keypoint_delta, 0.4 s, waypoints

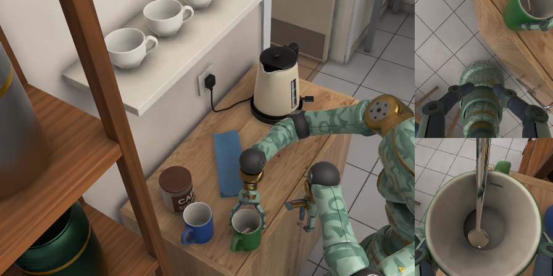R 23 1059 655, -12 79 -60, -98 0 20, 72, tips 0 -42 97, 0 41 98. L 157 965 595, -17 98 -3, -18 0 98, 17, tips 0 14 97, 0 -14 97. Camera 1130, -6 74 68, 100 8 0

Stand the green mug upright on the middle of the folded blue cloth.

R498474514486500502515500497t500523500i500465497 L500500500499500505500500496t500500500i500500500
